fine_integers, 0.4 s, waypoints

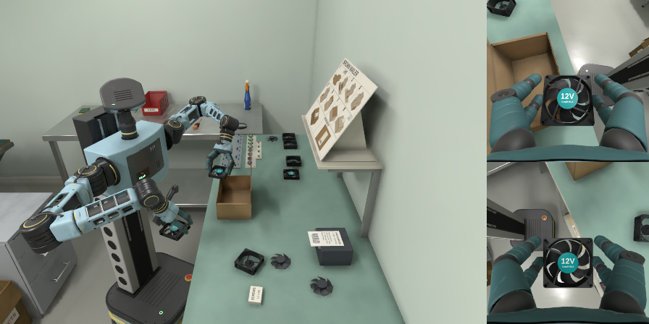R 379 -168 945, 0 47 -88, 100 0 0, 76, tips 19 -46 131, 19 46 131, -19 46 132, -19 -46 132. L 323 217 944, 6 -65 -75, -99 -13 3, 76, tips 19 46 131, 19 -46 131, -19 -46 132, -19 45 132. Base. Camera 1016 -862 1698, -40 77 -49, 89 45 -3
37896,-16770,94471,-19484,-19461,-4825,7552,1866,-4584,13102,1857,4588,13119,-1857,4581,13219,-1857,-4556,13194,32293,21733,94352,19375,-16735,6951,7586,1869,4618,13113,1857,-4588,13115,-1857,-4605,13189,-1857,4524,13182,0,0,0

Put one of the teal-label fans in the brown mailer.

37908,-16811,94467,-19475,-19458,-4822,7544,1866,-4566,13103,1857,4579,13149,-1857,3313,13225,-1857,-3145,13187,43440,13952,92220,21778,-13783,9001,7552,1870,4605,13113,1857,-4564,13116,-1857,-3168,13192,-1857,3100,13177,12,-12,-1
